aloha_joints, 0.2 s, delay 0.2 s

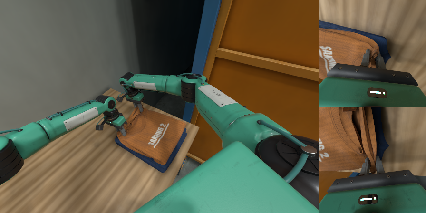R joints 71 24 -87 53 -101 90 -88, 704 -251 873, -21 -11 -97, 85 46 -24, 18. L joints 75 1 -101 61 96 -74 -3, 597 -94 870, -21 -11 -97, 86 46 -24, 19. Torso joints 730. Base. Head -32 46. Camera 126 -44 1522, 59 -36 -72, -52 -85 0
[1.313, 0.011, -1.760, 1.061, 1.680, -1.286, -0.057, 0.17, 1.244, 0.410, -1.518, 0.928, -1.759, 1.570, -1.532, 0.17, 0.730, 0.000, 0.000, 0.000, -0.551, 0.798]

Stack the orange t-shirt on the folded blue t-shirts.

[1.317, 0.009, -1.755, 1.019, 1.670, -1.292, -0.092, 0.17, 1.250, 0.383, -1.514, 0.883, -1.763, 1.551, -1.548, 0.17, 0.730, 0.000, 0.000, 0.000, -0.552, 0.798]
